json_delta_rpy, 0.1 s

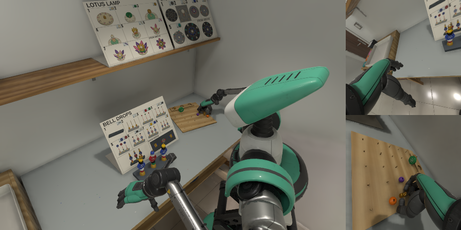R 356 -642 14, 1 -1 -100, 100 0 1, 14, tips 17 26 107, 17 67 108, 7 44 74, -10 40 66, -22 39 59. L 415 299 231, -1 0 -100, -100 0 1, 96, tips 15 12 123, 21 -106 124, 4 -106 125, -13 -107 122, -28 -104 102. Base. Camera 180 654 883, 26 -78 -56, -95 -31 0

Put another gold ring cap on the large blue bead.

{"right": {"position": {"x": 0.5, "y": 0.0, "z": -2.8}, "grip": 0.14}}
